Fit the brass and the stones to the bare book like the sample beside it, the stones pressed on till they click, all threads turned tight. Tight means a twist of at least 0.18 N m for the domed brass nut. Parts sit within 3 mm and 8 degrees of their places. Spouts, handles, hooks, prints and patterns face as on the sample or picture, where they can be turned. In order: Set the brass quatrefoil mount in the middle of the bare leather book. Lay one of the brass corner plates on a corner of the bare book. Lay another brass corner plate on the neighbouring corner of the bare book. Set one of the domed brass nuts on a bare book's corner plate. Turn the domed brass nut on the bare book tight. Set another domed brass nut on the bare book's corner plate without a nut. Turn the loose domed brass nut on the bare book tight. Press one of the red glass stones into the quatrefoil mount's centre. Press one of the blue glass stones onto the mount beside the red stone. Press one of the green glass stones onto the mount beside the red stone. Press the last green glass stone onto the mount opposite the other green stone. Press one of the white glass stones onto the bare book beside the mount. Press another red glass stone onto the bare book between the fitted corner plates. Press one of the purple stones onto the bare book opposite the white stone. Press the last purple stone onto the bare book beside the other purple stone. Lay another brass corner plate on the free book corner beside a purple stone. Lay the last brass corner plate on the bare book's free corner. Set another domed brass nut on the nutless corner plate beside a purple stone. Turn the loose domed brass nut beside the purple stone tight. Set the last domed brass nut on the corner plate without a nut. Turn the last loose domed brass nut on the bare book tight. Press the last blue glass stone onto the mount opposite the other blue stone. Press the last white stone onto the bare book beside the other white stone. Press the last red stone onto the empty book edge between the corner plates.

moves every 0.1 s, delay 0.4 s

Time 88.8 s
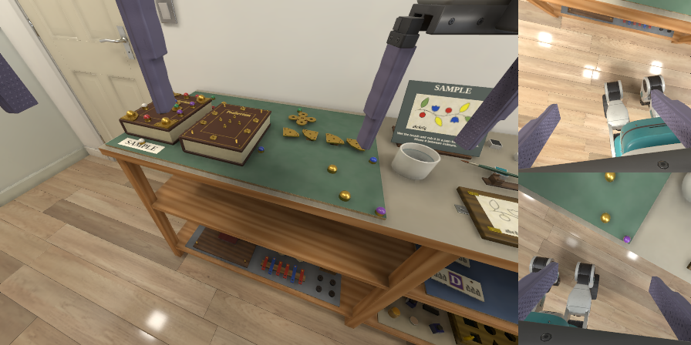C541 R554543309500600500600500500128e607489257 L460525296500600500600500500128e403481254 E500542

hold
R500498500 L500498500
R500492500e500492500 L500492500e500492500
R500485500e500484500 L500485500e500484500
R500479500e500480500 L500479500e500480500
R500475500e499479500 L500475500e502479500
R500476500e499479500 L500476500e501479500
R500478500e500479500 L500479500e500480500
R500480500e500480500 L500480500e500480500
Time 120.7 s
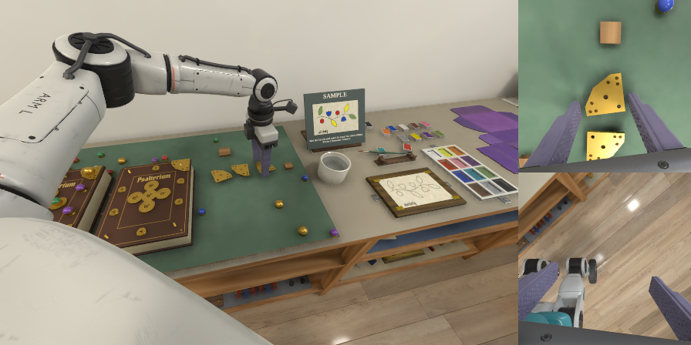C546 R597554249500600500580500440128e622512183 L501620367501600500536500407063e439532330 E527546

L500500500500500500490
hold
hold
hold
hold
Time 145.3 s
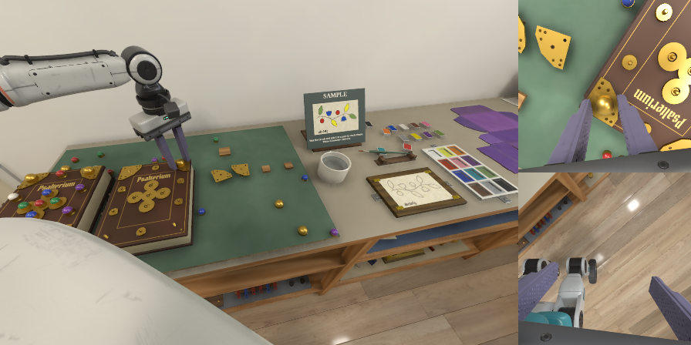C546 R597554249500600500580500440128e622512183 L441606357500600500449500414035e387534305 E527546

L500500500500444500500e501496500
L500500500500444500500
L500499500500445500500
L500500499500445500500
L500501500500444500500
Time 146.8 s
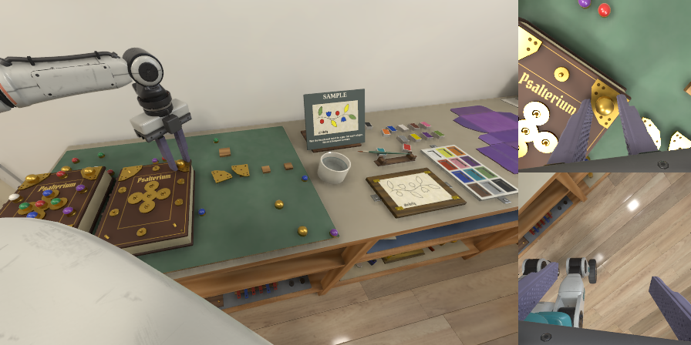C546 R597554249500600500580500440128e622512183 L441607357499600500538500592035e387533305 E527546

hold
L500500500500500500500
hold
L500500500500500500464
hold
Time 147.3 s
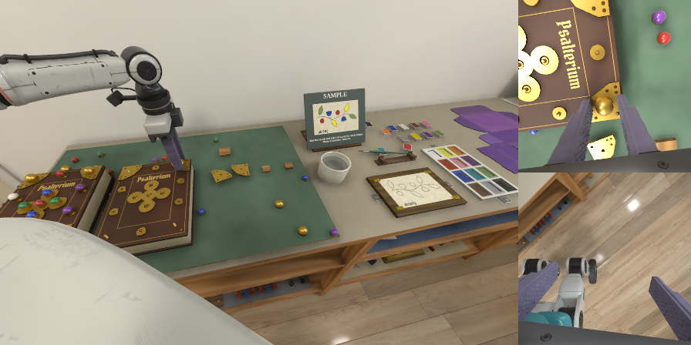C546 R597554249500600500580500440128e622512183 L441606357500600500480500598035e387533305 E527546

hold
hold
hold
hold
L500500500500504500500
L500500500500524500500
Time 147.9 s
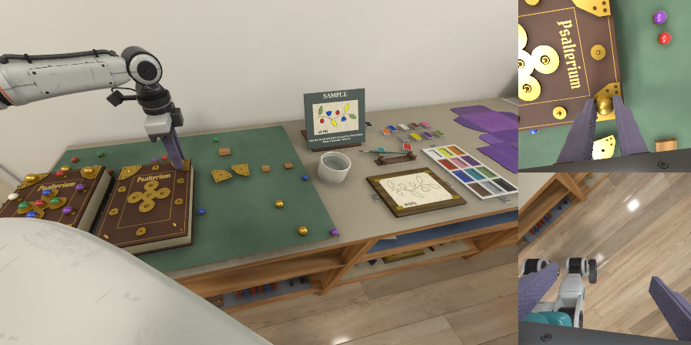C546 R597554249500600500580500440128e622512183 L441606357500600500479500598024e387533305 E527546

L500500500500544500500
L500500500500553500500e500499500
L500500500500555500500
L500500500500556500500
L500500500500556500500
L500500500500555500500e500499500
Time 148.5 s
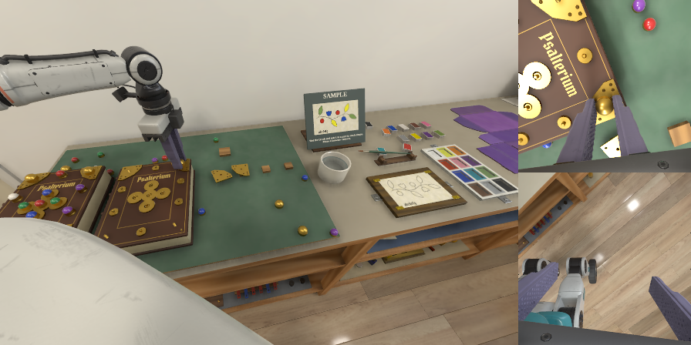C546 R597554249500600500580500440128e622512183 L441606357500600500524500597023e387533305 E527546

L500500500500555500500
L500500500500556500500
L499500500500556500500
L499500500500555500500e501498500
L499500500500555500500
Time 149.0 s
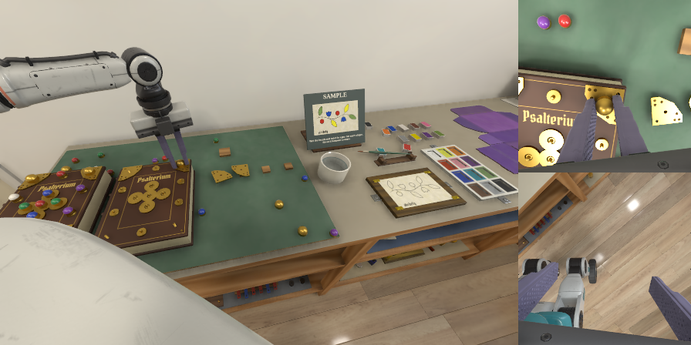C546 R597555249500600500580500440128e622512183 L441607357500600500593500537023e387534305 E527546

L499500500500556501500
L499500500500556501500
L499500500500555500500
L499500500500555500500e500499500
L499500500500555500500
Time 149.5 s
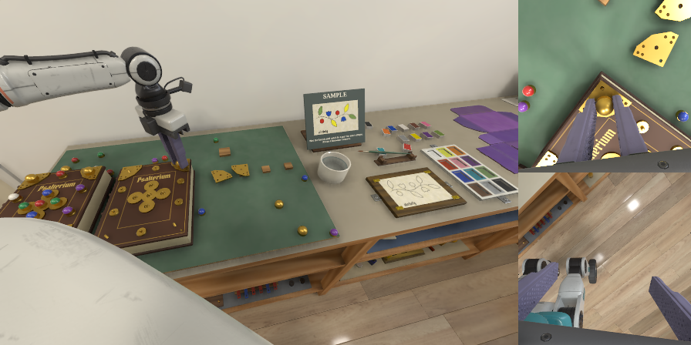C546 R597554249500600500580500440128e622512183 L441606357500600500571500429023e387534305 E527546

L499500500500555501500
L499500500500556501500
L499500500500556500500e501497500
L499500500500555500500
L499500500500555500500
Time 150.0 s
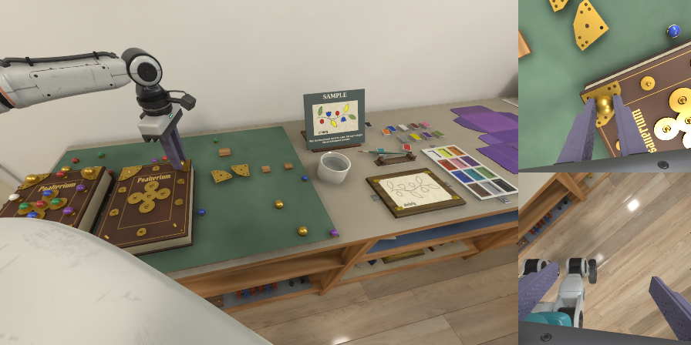C546 R597555249500600500580500440128e622512183 L441607357500600500473500404023e387534305 E527546

L499500500500556500500
L499500500500556500500
L499500500500555500500e500499500
L500500500500551500512
L500500500500532500500
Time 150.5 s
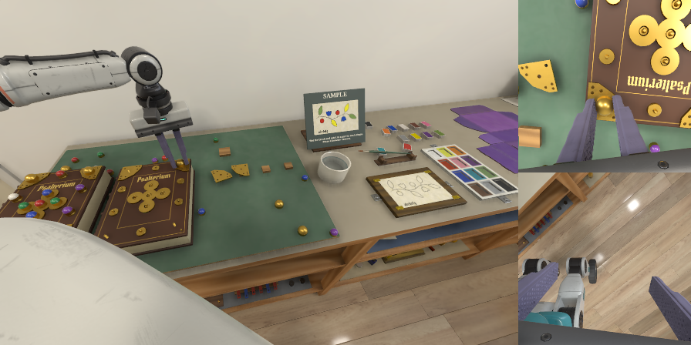C546 R597554249500600500580500440128e622512183 L441606357500600500403500476023e387534305 E527546

L500500500500512500500
hold
L500500500500496500500
L500500500500478500500
L500500500500458500500
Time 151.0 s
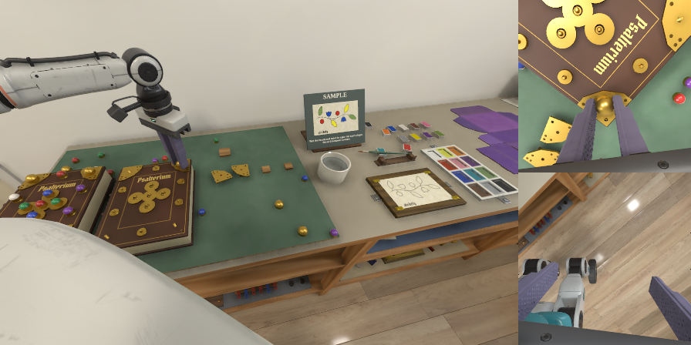C546 R597554249500600500580500440128e622512183 L441607357500600500415500553034e387534305 E527546

L500500500500450500500e500499500
L500500500500449500500
L500500501500449500500
L500501500500448500500e501497500
L500500500501448500500
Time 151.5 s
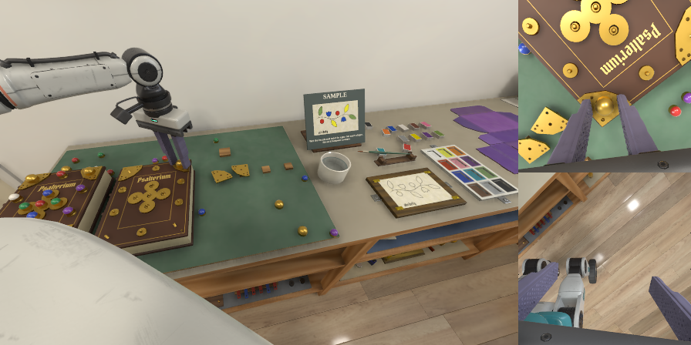C546 R597555249500600500580500440128e622512183 L441607357500600500401500515035e387534305 E527546

L500500500500449501500
L500500500500449500500
L500500500500448500500
L499500500500448500500
L500500500500449500500e501496500
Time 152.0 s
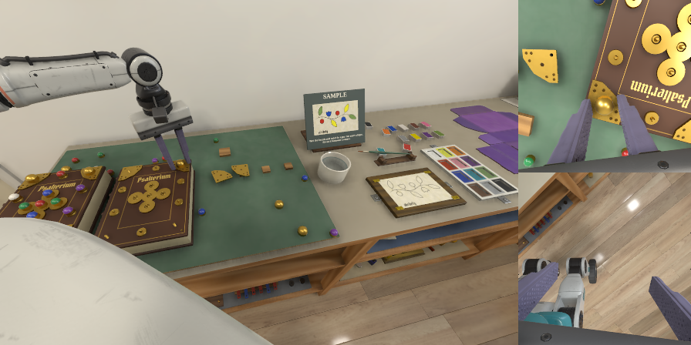C546 R597554249500600500580500440128e622512183 L441607357500600500433500426035e387534305 E527546

L500500500500449500500
L500499500500448500500
L500500500500448500500
L500501500500452500500
L500500500500471500500
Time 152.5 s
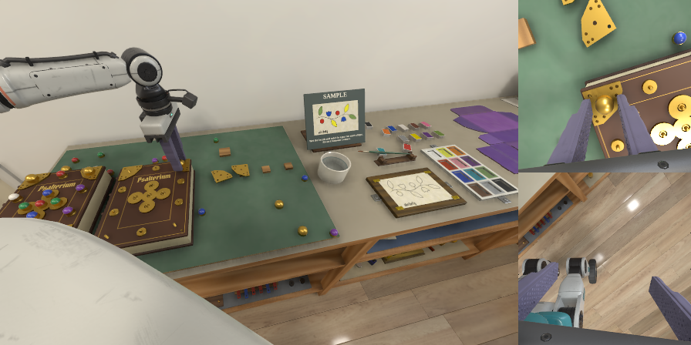C546 R597554249500600500580500440128e622512183 L441606357500600500524500403035e387533305 E527546

L500500500500490500500
hold
hold
L500500500500500500478
hold
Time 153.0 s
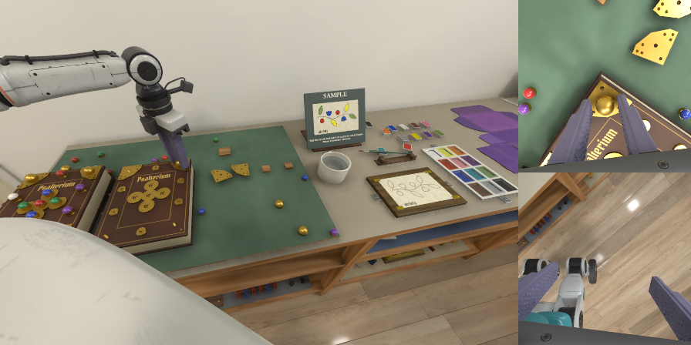C546 R597554249500600500580500440128e622512183 L441606357500600500583500445035e387533305 E527546

hold
hold
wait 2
L499500500500504500500
L499500500500520500500
L499500500500537500500e500498500
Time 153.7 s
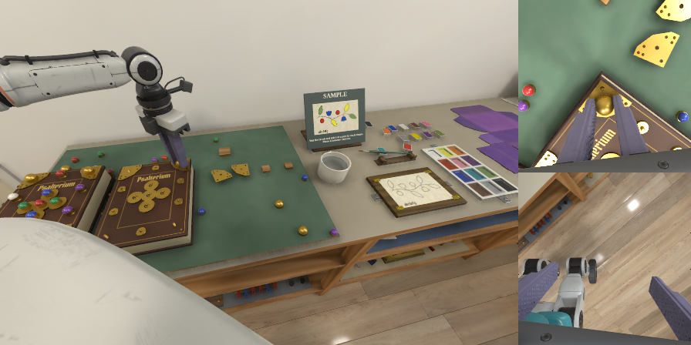C546 R597554249500600500580500440128e622512183 L441606357500600500584500446024e387533305 E527546

L500500500500544500500
L500500500500545500500
L499500500500546500500
L499500500500546500500
L499500500500546501500e501499501
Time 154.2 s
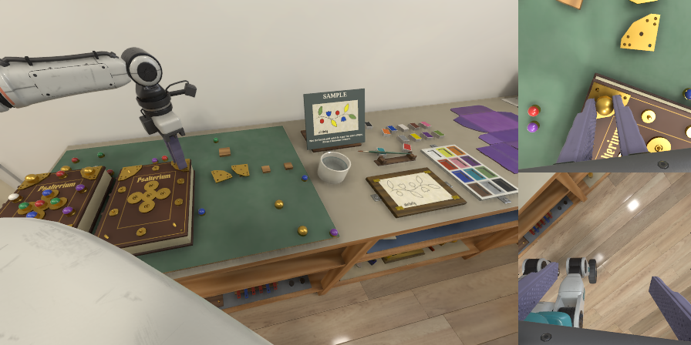C546 R597555249500600500580500440128e622512183 L441607357500600500551500414024e387534305 E527546

L499500500500546501500
L500500500500546500500
L499500500500544500500
L499500500500536500500e501497500
L499500500500528500500
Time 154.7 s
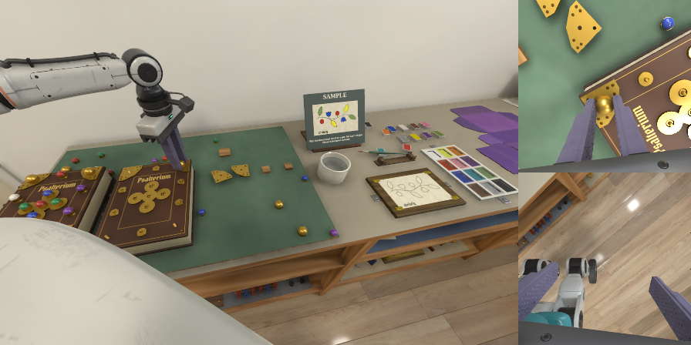C546 R597555249500600500580500440128e622512183 L441607357500600500467500406024e387534305 E527546

L500500500500524500500
L500500500500522500500
L499500500500522500500
L499500500500523500500
L499500500500523500500
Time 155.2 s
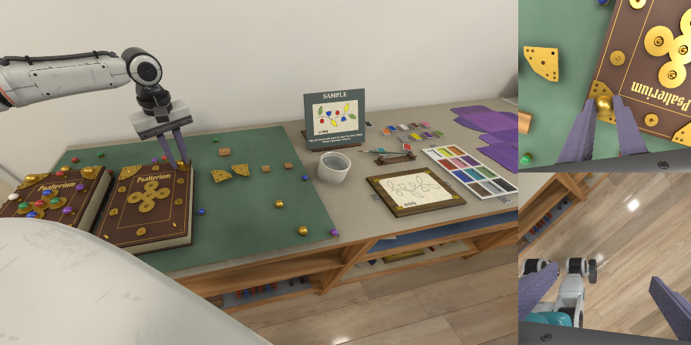C546 R597554249500600500580500440128e622512183 L441607357500600500419500441024e387533305 E527546

L500500500500523500500
L500500500500523500500
L500500500500522500500
L499500500500523500500
L499500500500522500500
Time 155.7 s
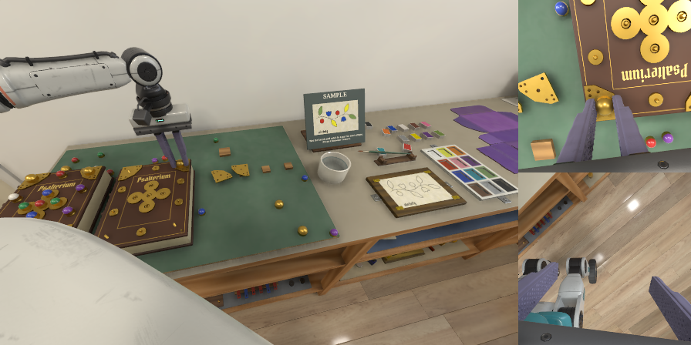C546 R597554249500600500580500440128e622512183 L441607357500600500402500481024e387534305 E527546

L499500500500517500500
L500500500500493500500
hold
hold
hold
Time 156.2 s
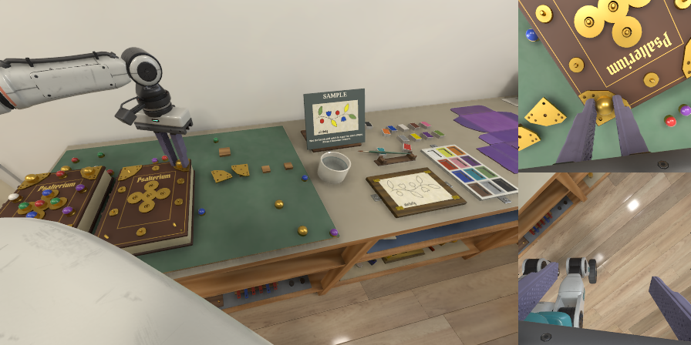C546 R597554249500600500580500440128e622512183 L441607357500600500403500523024e387535305 E527546

hold
L500500500500507500500
L500500500500512500500
L500500500500509500500
hold
hold
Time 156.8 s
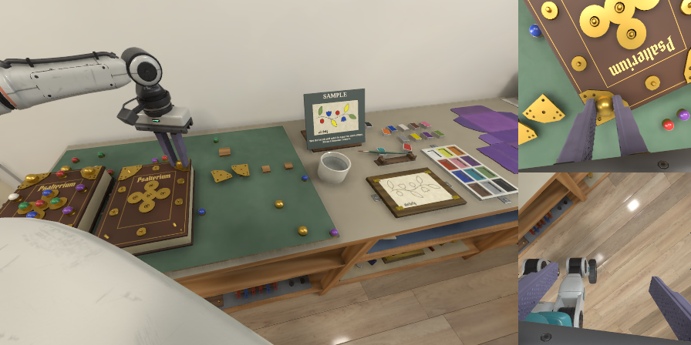C546 R597554249500600500580500440128e622512183 L441607357500600500401500515024e387535305 E527546

L500500500500501500511
hold
hold
L500500500500501500500
hold
hold
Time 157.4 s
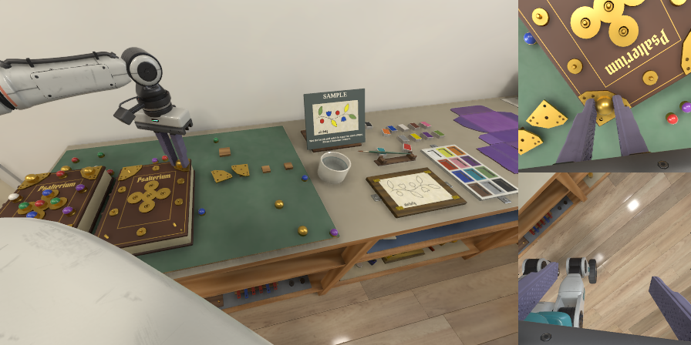C546 R597554249500600500580500440128e622512183 L441607357500600500403500522025e387535305 E527546

L500492500
L499484500500499500500
L493480500500494500500
L486480501499486500504
L475487503499475500500
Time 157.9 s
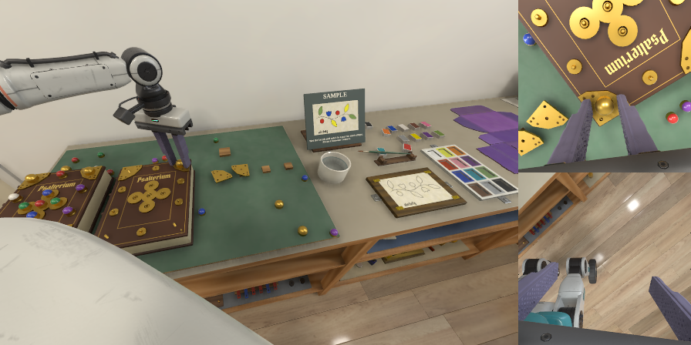C546 R597554249500600500580500440128e622512183 L441605357500600500403500523035e387535305 E527546

L465496504498465500500
L460500504498460500500
L458501504498458500500
L457500504498457500500
L457500504498457499500
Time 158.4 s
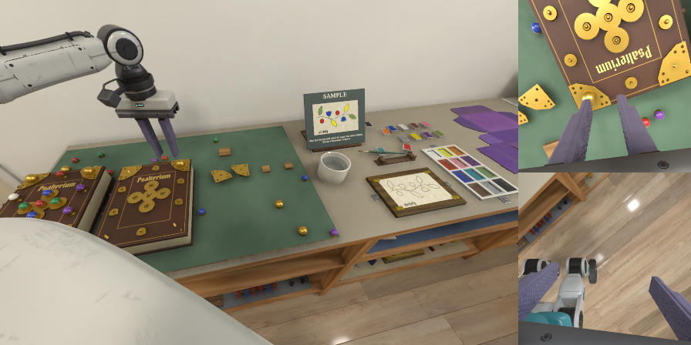C546 R597554249500600500580500440128e622512183 L430597358501600498401501487038e383536300 E527546

L458500504499457499500
L457501504499458499500
L457500504499458499500
L457500504499457499500
L458500505500457498500e496507491
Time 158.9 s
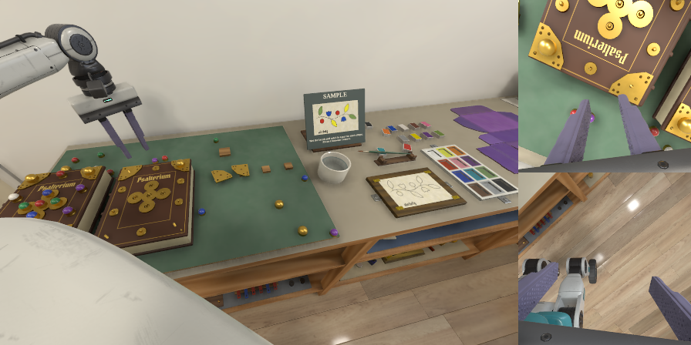C546 R597554249500600500580500440128e622512183 L407598360505600497442501418039e377541292 E527546

Re500501501 L458500505500457498500e496508492
L458500504500457499500e498506493
L458500504501458499500e498505495
L457501505501458499500
L457500505501457499500
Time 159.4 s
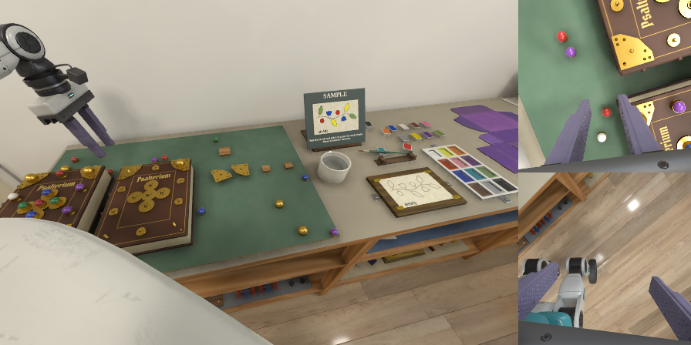C546 R597554249500600500580500440128e622512183 L383597362510599502521500402039e375544287 E527546

L457500504502457500500
L457501504502457500500
L458504504502458500500
L460510505502460500500
L466523504502466501500
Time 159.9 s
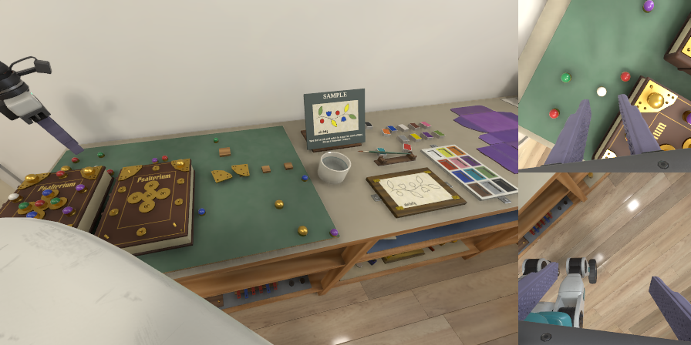C546 R597554249500600500580500440128e622512183 L362598364508599511581499442039e374545286 E527546

L475533503501474501500
L485531502501485501500
L494522501501494501500
L499511500
L500503500
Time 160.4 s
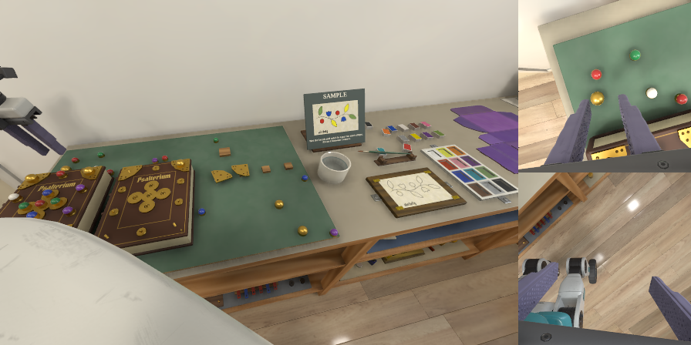C546 R597554249500600500580500440128e622512183 L340607366498599516599500515039e375543288 E527546

hold
hold
L500507500
L501514499500500499500
L500516499
L500515500
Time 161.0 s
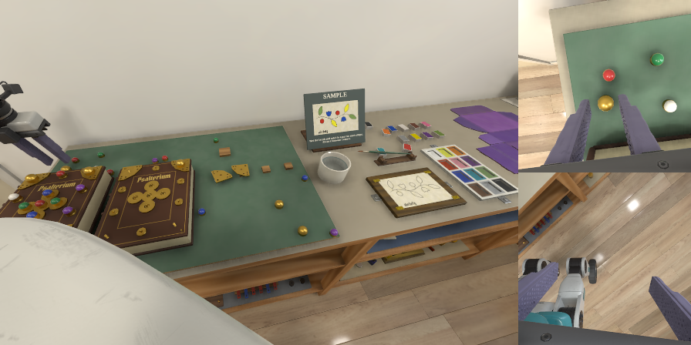C546 R597554249500600500580500440128e622512183 L338613366496598517598500520039e375544288 E527546

L500512500
L500508500
hold
L500501500
L500500500500500500461
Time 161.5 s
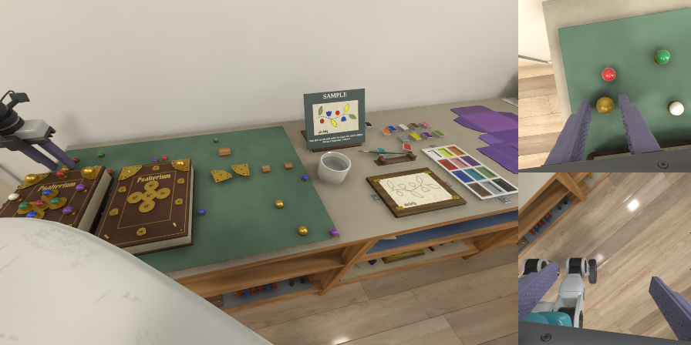C546 R597554249500600500580500440128e622512183 L339620366497598517598500520039e376544289 E527546

hold
hold
hold
hold
hold
hold
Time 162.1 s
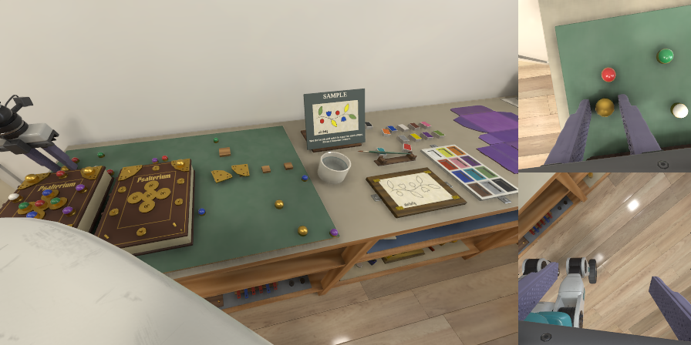C546 R597554249500600500580500440128e622512183 L338622366497598517598500520039e376544289 E527546

hold
L511490497500494500500
L522478494499486500500
L533467492500478500500
L544462489500471500500
L550460487500466500500
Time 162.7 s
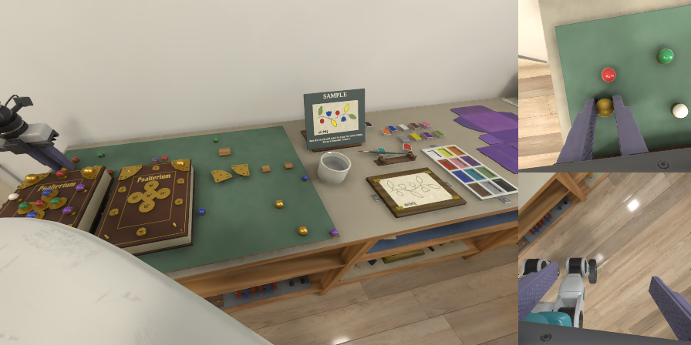C546 R597554249500600500580500440128e622512183 L340620365496599517597500524024e375545287 E527546

L553463485499463499500e500503499
L557475484499461499500
L561488484499459499500
L563496484499458498500
L564500484499458498500
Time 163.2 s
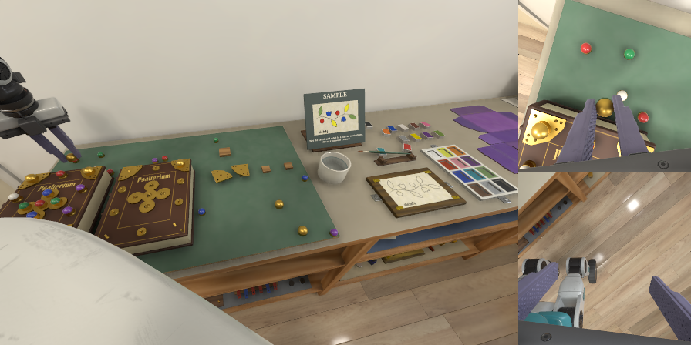C546 R597554249500600500580500440128e622512183 L364600360487598513569500572024e371548277 E527546

L558504485499462499500
L549508486499469499500
L533513490499479498500
L516517495499490498500
L505513499499497499500
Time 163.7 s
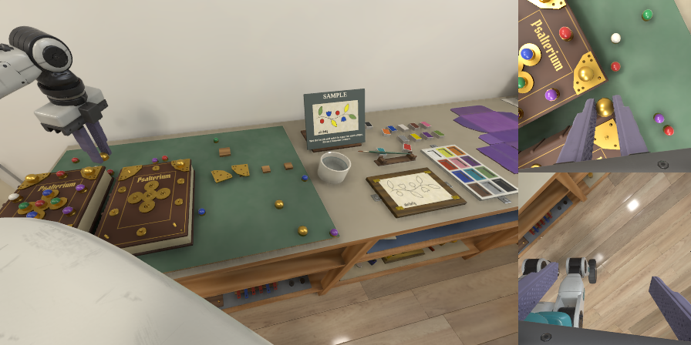C546 R597554249500600500580500440128e622512183 L396597352481598501500499600024e374544286 E527546

L501506499
hold
hold
L500501501
L500503501
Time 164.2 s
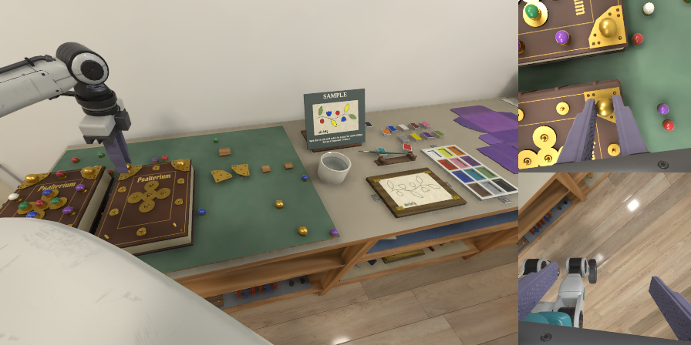C546 R597554249500600500580500440128e622512183 L405603349482598497480500598024e376542289 E527546

L500505501
L500505500
L500505500
L500504500
L500503500
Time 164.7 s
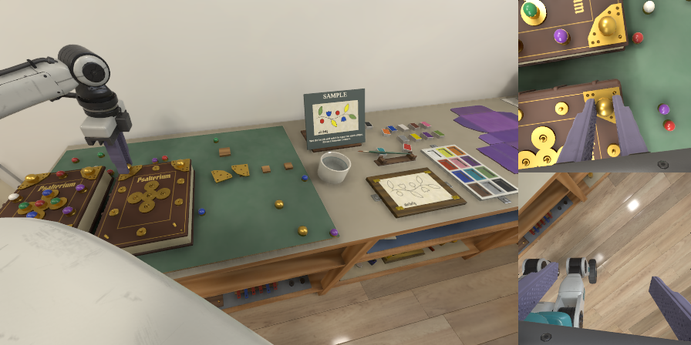C546 R597554249500600500580500440128e622512183 L405604349483598496480500598024e376542289 E527546

L500501500
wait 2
L500501500500499500511
L500500500500499499500
L501500500501500496500
L501499501501500494500
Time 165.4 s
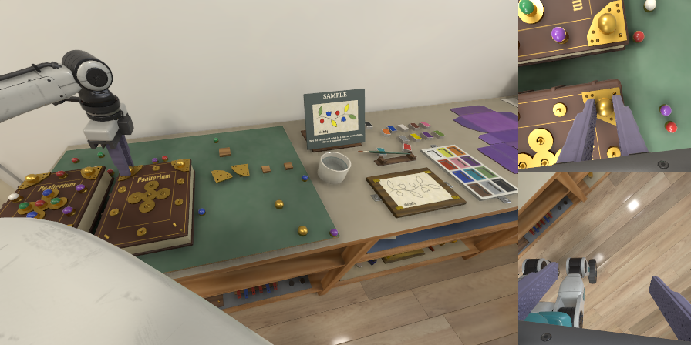C546 R597554249500600500580500440128e622512183 L405606349483598496480500598024e376542289 E527546

L501499501502500493500
L501500501502500492500
L501501500501500492500
L501501500501500493500e497507491
L501501500501500496500
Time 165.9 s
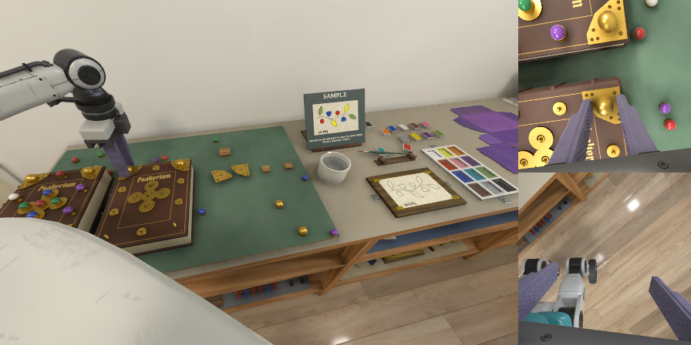C546 R597554249500600500580500440128e622512183 L405606350490600498480500598035e374543286 E527546

hold
hold
L500500500500500500465
hold
hold
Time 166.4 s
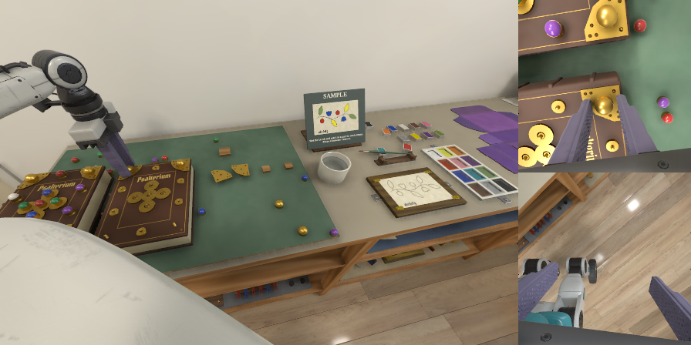C546 R597554249500600500580500440128e622512183 L406606350500600500480500598035e373546283 E527546

hold
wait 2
L500500500500504500500
L500500500500524500500
L500500500500545500500
L500500500500554500500
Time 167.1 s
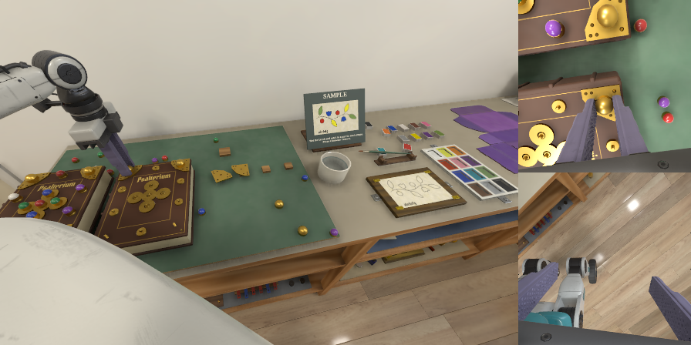C546 R597554249500600500580500440128e622512183 L406606350500600500480500598024e373546283 E527546

L500500500500556500500
L500500500500556500500e501502500
L500500500500556500500
L500500501500557499500
L500500501500557499500
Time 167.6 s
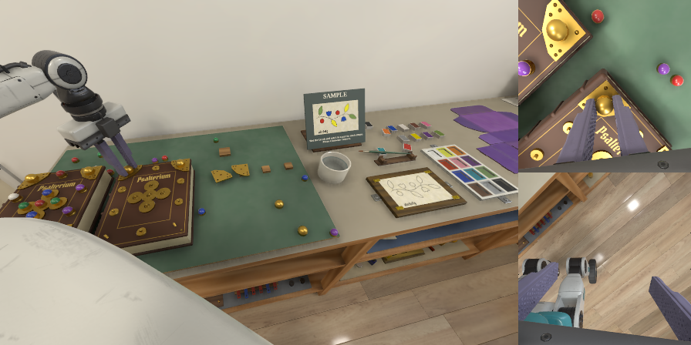C546 R597554249500600500580500440128e622512183 L406606349500600500545500589024e373545282 E527546

L500500501501556500500
L500500500501556500500e500503498
L500500500501556500500
L500500500500557500500
L500500500500557500500
